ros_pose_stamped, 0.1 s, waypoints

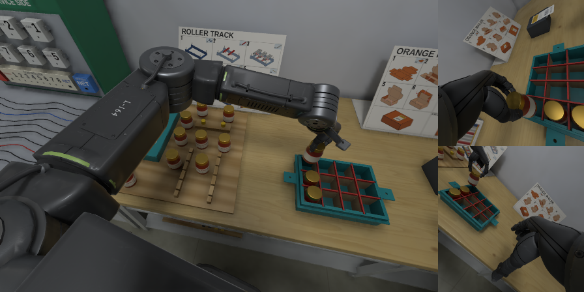R 356 -424 242, 0 0 -100, 97 25 0, 81, tips 13 -10 103, 18 89 104, 3 90 105, -11 90 102, -24 88 86. L 542 -101 152, -1 0 -100, -84 55 1, 33, tips 12 -15 104, 19 -60 105, 5 -61 106, -9 -36 46, -19 -35 42. Base. Head 23 52. Camera 122 26 582, 56 24 -79, 39 -92 0
right_pose: {position: {x: 0.3561, y: -0.4237, z: 0.2416}, orientation: {x: 0.611, y: 0.792, z: 0.000, w: 0.000}}
right_gripper: {position: 0.0806}
right_thumb: {thumb_x: 0.0125, thumb_y: -0.0104, thumb_z: 0.1033}
right_index: {index_x: 0.0177, index_y: 0.0890, index_z: 0.1043}
right_middle: {middle_x: 0.0033, middle_y: 0.0896, middle_z: 0.1053}
right_ring: {ring_x: -0.0105, ring_y: 0.0899, ring_z: 0.1022}
right_little: {little_x: -0.0237, little_y: 0.0878, little_z: 0.0858}
left_pose: {position: {x: 0.5418, y: -0.1011, z: 0.1518}, orientation: {x: 0.476, y: -0.879, z: -0.004, w: 0.003}}
left_gripper: {position: 0.0335}
left_thumb: {thumb_x: 0.0120, thumb_y: -0.0146, thumb_z: 0.1044}
left_index: {index_x: 0.0195, index_y: -0.0603, index_z: 0.1050}
left_middle: {middle_x: 0.0045, middle_y: -0.0611, middle_z: 0.1056}
left_ring: {ring_x: -0.0089, ring_y: -0.0357, ring_z: 0.0465}
left_little: {little_x: -0.0186, little_y: -0.0354, little_z: 0.0424}
base: {forward: 0.0000, left: 0.0000, turn_left: 0.000}
head: {pan: 0.399, tilt: 0.909}

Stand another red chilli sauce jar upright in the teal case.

right_pose: {position: {x: 0.3562, y: -0.4234, z: 0.2426}, orientation: {x: 0.611, y: 0.792, z: 0.001, w: 0.003}}
left_pose: {position: {x: 0.5455, y: -0.1115, z: 0.1375}, orientation: {x: 0.479, y: -0.878, z: 0.000, w: 0.000}}
left_gripper: {position: 0.0193}
left_thumb: {thumb_x: 0.0132, thumb_y: -0.0368, thumb_z: 0.0993}
left_index: {index_x: 0.0183, index_y: -0.0501, index_z: 0.1024}
left_middle: {middle_x: 0.0045, middle_y: -0.0499, middle_z: 0.1022}
left_ring: {ring_x: -0.0081, ring_y: -0.0350, ring_z: 0.0470}
left_little: {little_x: -0.0179, little_y: -0.0345, little_z: 0.0432}
base: {forward: 0.0003, left: 0.0006, turn_left: 0.000}
head: {pan: 0.402, tilt: 0.909}
